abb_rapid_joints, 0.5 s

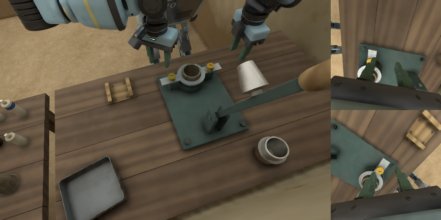R joints 143 45 -92 118 -73 93 116, 440 -176 171, 1 1 -100, -67 -75 -1, 46. L joints 135 26 -85 100 102 -98 -16, 490 87 172, -1 0 -100, 100 -3 -1, 46. Torso joints 308. Base. Camera 854 -270 602, -47 11 -88, 30 95 -4
T_ROB_R: MoveAbsJ [142.6,44.5,-92.1,118.2,-73.3,93.0,115.7], vmax, fine, tool0;
T_ROB_R: g_MoveTo 46.3;
T_ROB_L: MoveAbsJ [134.7,26.4,-85.0,100.2,102.3,-98.0,-16.5], vmax, fine, tool0;
T_ROB_L: g_MoveTo 45.8;
Set_torso [308.0];
Set_base [0.0,0.0,0.0];

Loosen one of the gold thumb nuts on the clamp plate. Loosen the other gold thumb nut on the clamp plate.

T_ROB_R: MoveAbsJ [141.6,40.8,-93.5,118.0,-74.8,90.1,128.7], vmax, fine, tool0;
T_ROB_L: MoveAbsJ [131.3,23.7,-82.5,103.2,99.9,-99.0,-63.8], vmax, fine, tool0;
Set_base [-0.1,0.1,0.0];
